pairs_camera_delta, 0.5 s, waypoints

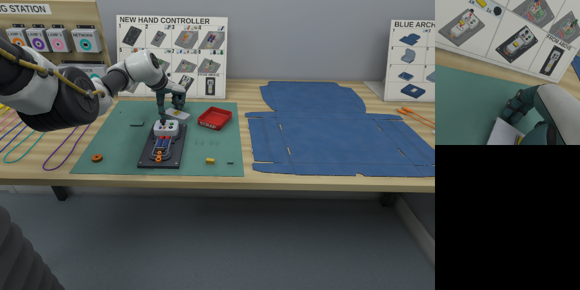R -162 -117 893, -2 80 60, 52 -51 69, 59, tips 15 9 124, 24 84 125, 6 83 125, -10 41 59, -22 41 53. Base. Camera 458, 1 -80 -60

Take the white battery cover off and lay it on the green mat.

position x=+0 y=+4 z=+0 rotation rx=-0.2 ry=+0.1 rz=+0.0 grip=+9 thumb thumb_x=+1 thumb_y=+0 thumb_z=+0 index index_x=+0 index_y=+5 index_z=+0 middle middle_x=+0 middle_y=+5 middle_z=+0 ring ring_x=+0 ring_y=-1 ring_z=+7 little little_x=+1 little_y=-2 little_z=+5 | base forward=+0 left=+0 turn_left=+0.0
